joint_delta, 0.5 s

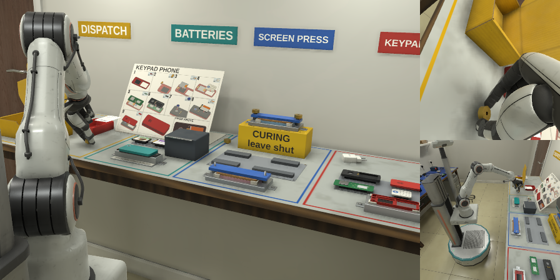R joints -25 27 89 -4 23 -47, 740 306 26, 36 -25 -90, 55 83 -1, 11, tips 22 42 176, 22 87 178, 9 62 100, -14 57 89, -30 56 80. Torso joints 382. Base. Camera -551 -468 463, 93 22 -29, 24 -97 2

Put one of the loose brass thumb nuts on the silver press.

R520434475497608437489t501506499i501494498m500501492r499501494l500502495 B500500500
